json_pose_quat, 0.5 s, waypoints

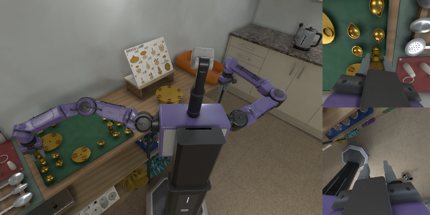R 456 -306 1030, 0 0 -100, 42 -91 0, 42. L 27 839 888, 0 0 -100, -46 89 0, 36. Base. Camera -620 221 1832, 74 -6 -67, -5 -100 4
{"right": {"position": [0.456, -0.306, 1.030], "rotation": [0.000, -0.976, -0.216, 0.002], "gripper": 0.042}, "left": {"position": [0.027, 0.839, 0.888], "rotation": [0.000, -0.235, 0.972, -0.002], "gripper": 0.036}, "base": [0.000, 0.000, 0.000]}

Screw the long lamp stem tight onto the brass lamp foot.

{"right": {"position": [0.456, -0.308, 1.029], "rotation": [0.002, -0.976, -0.216, 0.002]}, "left": {"position": [0.114, 0.772, 0.964], "rotation": [0.002, -0.018, 1.000, 0.000], "gripper": 0.027}}
